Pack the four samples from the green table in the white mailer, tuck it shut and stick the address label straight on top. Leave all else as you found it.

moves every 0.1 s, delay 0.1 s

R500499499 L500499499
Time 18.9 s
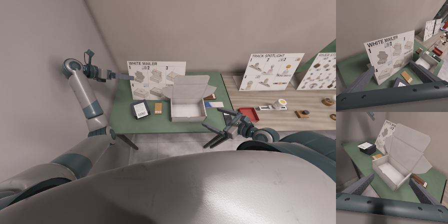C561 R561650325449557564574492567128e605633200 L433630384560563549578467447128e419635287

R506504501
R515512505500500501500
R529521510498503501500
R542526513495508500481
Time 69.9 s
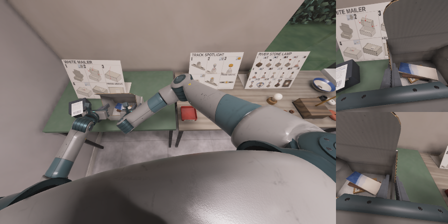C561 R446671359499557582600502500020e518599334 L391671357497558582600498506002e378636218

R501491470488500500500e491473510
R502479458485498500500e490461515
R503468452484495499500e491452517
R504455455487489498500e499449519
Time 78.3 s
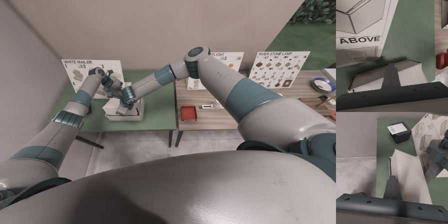C561 R417668339447584509518500598000e530577348 L420683381543590501590457501000e390614295

R506518499
R505517498
R505512500
hold
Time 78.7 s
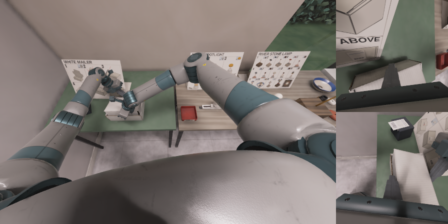C561 R418674337447584510518500598000e530582346 L420683381543590501590457501000e390614295

hold
hold
hold
R504496493
R504489484e498496501
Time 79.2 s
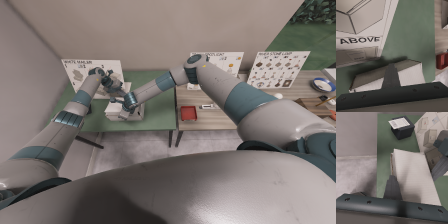C561 R418674337447584510518500598000e530583345 L420683381543590501590457501000e390614295

R502474483e498486504
R501460489e498475507
R500455503e501468509
R500459517e502467509
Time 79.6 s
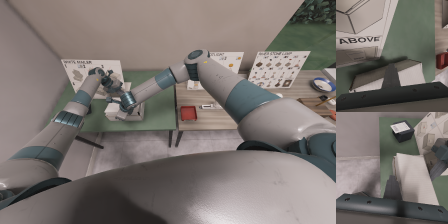C561 R419665332448585511519499598000e530579346 L420683381543590500590457501000e390614295

R500472535e504470508
R499485547499501500500
R499497548
R499504539
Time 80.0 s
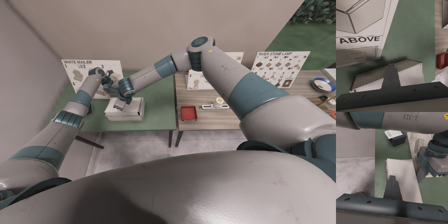C561 R418656345448585511520500598000e532569349 L420684381543590500590457501000e390614295

R500514520
R501523503
R501528491
R500529488e494522493
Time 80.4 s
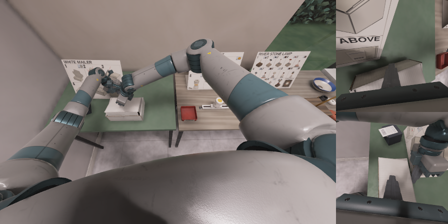C561 R418662352448585510520500598000e531571349 L420683381543590500590457501000e390614295

R500528487e493521493
R500527488e493519493
R500524489
R500519491
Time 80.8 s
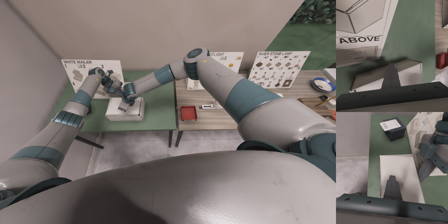C561 R417672348448585511520500598000e530578347 L420683381543591500591457501000e390614295

hold
R501505496
hold
hold
R504491499 L499489507500497499500
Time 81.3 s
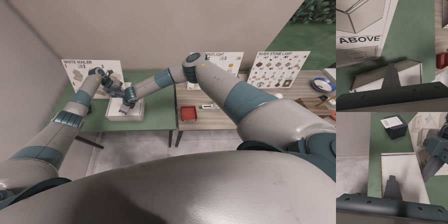C561 R417675347448585511520500598000e529582346 L420683381543591500591457501000e390614295

R507480502 L495478514500493497500
R515471511 L488469513500485494500
R524470519 L481467505499479491500
R533474526e530474513 L472471491500474489500
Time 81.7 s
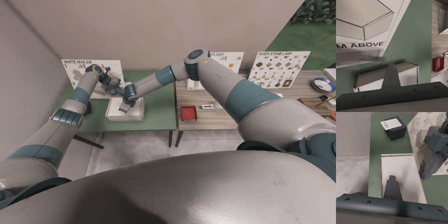C561 R419670348448585511520500598000e532578347 L418678384545589504589454508000e389612296

R539477530e535473512 L465476480501472488510e469519452
R542479532e537474511 L458483470502471488507
R541480531e536479508 L454487465502472488515
R534484526e528481506 L452491462503473488500
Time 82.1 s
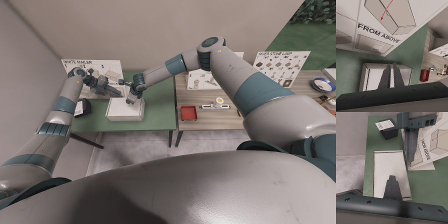C561 R431662359448585511520500598000e544569352 L406669379553582521574443535004e378618280

R526488520e522488503 L451493461504473489514
R516493511e510492502 L451497460505473490500
Re505498500 L449497460506473490512
L449499460507473491500
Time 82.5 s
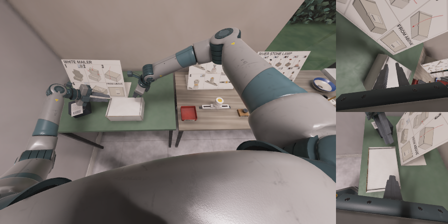C561 R441658367448585511520500598000e553563354 L389666366553574542551433554026e368624254

L448499461508472491511
L447500461508471492500
L446500462509471492500e513514435
L445501462509471494500e520516440
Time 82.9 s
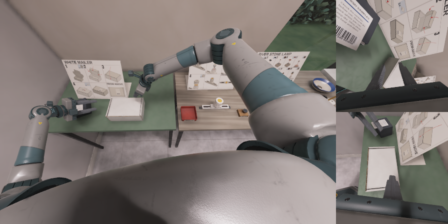C561 R442658367448585511520500598000e554564354 L370667353542564565523423560049e367627227

L445502461510471495500e527517446
L445501461510471496500
L447501461510472496500
L455501467509476497500
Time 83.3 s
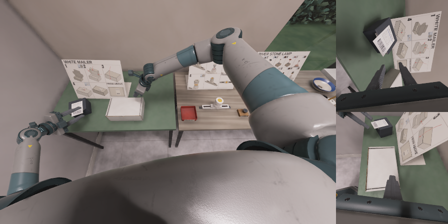C561 R442657368448585511520500598000e554564354 L350667340520553583496416554049e374632207

L466501474507481499500
L481501485504488500500
L492500493
hold
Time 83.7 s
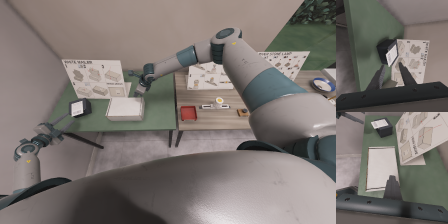C561 R442658368448585511520500598000e554564354 L337667330500545590482412544049e383636198

hold
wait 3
L501499500
L501499501
hold
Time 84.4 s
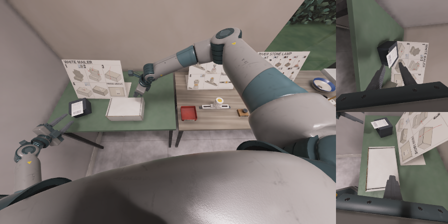C561 R442658368448585511520500598000e553564354 L336668330498544590481412543049e384636197

hold
hold
L501504510
L501509521
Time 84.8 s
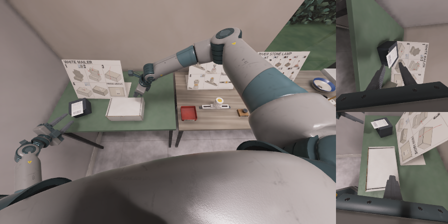C561 R442658368448585511520500598000e554564354 L336668330498544590481412543049e384636198

L500513530
L500514531
L500513529
L501511524500500500500
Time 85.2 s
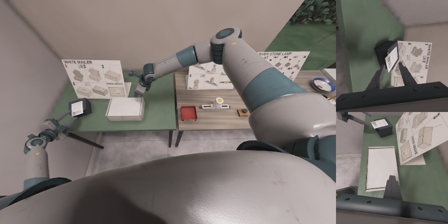C561 R442658368448585511520500598000e554564354 L336673340498544590481412543049e383638206

L501506515
L501502507
L501499501500500500500
L501498499500500500460
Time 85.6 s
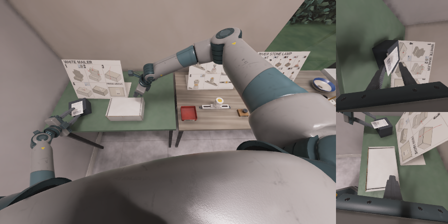C561 R442658368448585511520500598000e554564354 L336675346499544590481412543049e383639213

L501498499500500500460
L500497500500500500464
L499499503
hold
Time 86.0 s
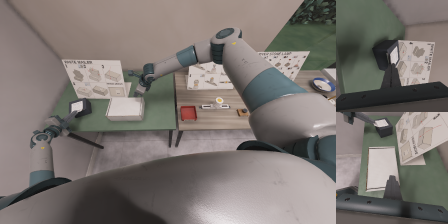C561 R441658368448585511520500598000e553564354 L336675346499544590481412544000e383639214

L501498501501500501500
L501498499
hold
hold
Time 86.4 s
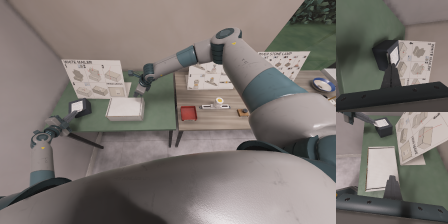C561 R442658368448585511520500598000e554564354 L336675346499544590481412543000e383639213

hold
hold
hold
hold
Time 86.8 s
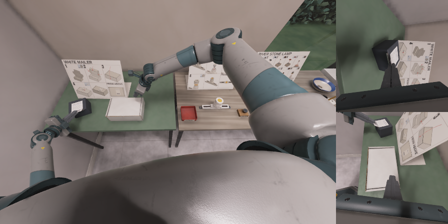C561 R442658368448585511520500598000e554564354 L336675346499544590482412543000e383639213

L500498498
hold
hold
hold
L503486495
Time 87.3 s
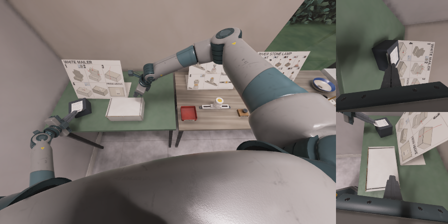C561 R442658368448585511520500598000e553564354 L336675346499544590482412543000e383639213

L505472491501500500500
L511455491504500500500
L517448496508501500500e503500488
L524452508513503500500e511507498
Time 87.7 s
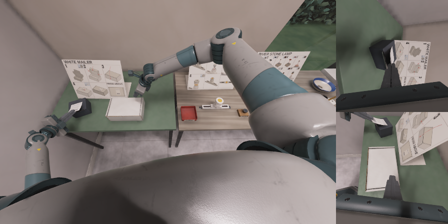C561 R442658368448585511520500598000e554564354 L337667344499543590482411542000e382638209

L530462518517505500500e518513509
L543474523517508499500e523516514
L555482521515510499500
R501499499 L565489514510512499500
